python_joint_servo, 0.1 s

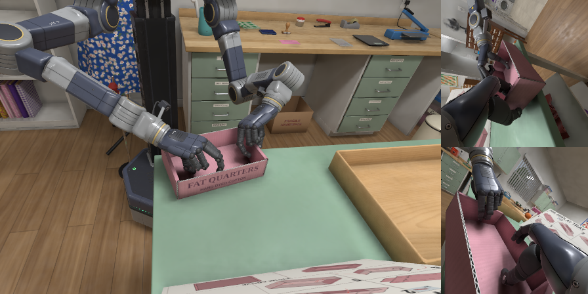R joints 40 85 -111 85 -41 2 127, 602 -40 840, 34 38 -86, 58 64 51, 67, tips 18 1 121, 24 83 126, 7 83 125, -10 40 66, -22 39 59. L joints 13 38 -12 83 50 -92 -87, 571 112 831, 45 -9 -89, 4 100 -8, 14, tips 15 -32 124, 23 -61 125, 6 -61 125, -10 -40 65, -21 -39 58. Torso joints 470. Base. Camera 1032 -237 1310, -68 36 -64, 41 91 8
right.servo_j([0.700, 1.480, -1.941, 1.483, -0.716, 0.026, 2.213])
right.gripper.move(0.067)
right.move_thumb(0.018, 0.001, 0.121)
right.move_index(0.024, 0.083, 0.126)
right.move_middle(0.007, 0.083, 0.125)
right.move_ring(-0.010, 0.040, 0.066)
right.move_little(-0.022, 0.039, 0.059)
left.servo_j([0.226, 0.671, -0.214, 1.453, 0.880, -1.604, -1.516])
left.gripper.move(0.014)
left.move_thumb(0.015, -0.032, 0.124)
left.move_index(0.023, -0.061, 0.125)
left.move_middle(0.006, -0.061, 0.125)
left.move_ring(-0.010, -0.040, 0.065)
left.move_little(-0.021, -0.039, 0.058)
torso.move(0.470)
base.move(0.000, 0.000, 0.000)

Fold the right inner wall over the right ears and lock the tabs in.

right.servo_j([0.679, 1.440, -1.885, 1.389, -0.721, 0.097, 2.182])
right.gripper.move(0.060)
right.move_thumb(0.016, 0.010, 0.124)
right.move_little(-0.021, 0.039, 0.059)
left.servo_j([0.206, 0.722, -0.215, 1.364, 0.882, -1.568, -1.534])
left.gripper.move(0.017)
left.move_thumb(0.015, -0.031, 0.125)
left.move_index(0.023, -0.062, 0.126)
left.move_middle(0.006, -0.062, 0.125)
left.move_ring(-0.010, -0.040, 0.067)
left.move_little(-0.021, -0.039, 0.060)
